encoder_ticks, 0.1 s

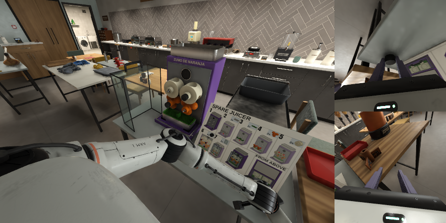R joints -24 26 -14 127 144 69 99, 403 -374 69, 69 -49 -53, -72 -55 -43, 56. L joints 63 -4 -100 67 37 -45 -127, 531 -175 21, 47 -40 -79, 64 77 -2, 38. Torso joints 397. Base. Head 40 36. Camera 137 56 622, 62 52 -59, 64 -77 0
1772,2342,1891,3490,3687,2835,3178,56,2767,2005,913,2805,2472,1541,605,38,397,0,0,2048,2503,2458

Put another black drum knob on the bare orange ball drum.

1772,2342,1890,3490,3686,2836,3178,56,2768,2041,977,2877,2465,1472,729,28,397,0,0,2048,2503,2458
